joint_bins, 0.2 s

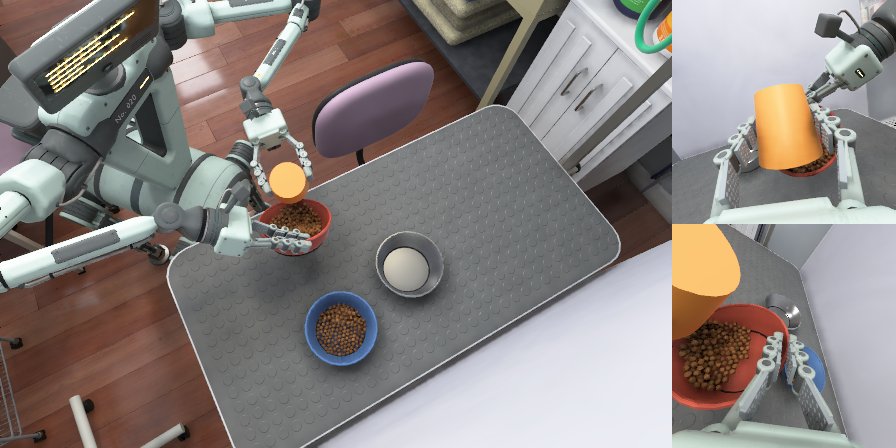R joints -23 126 32 132 -127 32 53, 580 -159 1012, 81 33 -49, 53 -77 37, 6. L joints 78 48 -83 139 -8 -43 83, 510 -56 1038, 68 -73 8, -72 -69 -9, 72. Torso joints 283. Camera 734 -391 1779, -13 35 -93, 93 37 1

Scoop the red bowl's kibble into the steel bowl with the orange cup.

128 128 128 128 128 128 128 1 109 117 130 120 102 126 133 147 128
